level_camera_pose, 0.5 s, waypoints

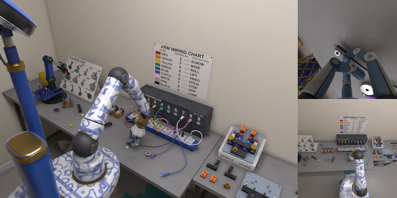R -95 1013 1105, -37 93 3, 93 37 -9, 14, tips 0 28 101, 8 3 144, -9 2 144. Base. Camera 1841, 0 53 85, 100 -1 0
R476753526463593503593537491014t500500500i500500500m500500500 B500500500

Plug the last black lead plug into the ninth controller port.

R476749526463593503592537491014i484496489m517495489
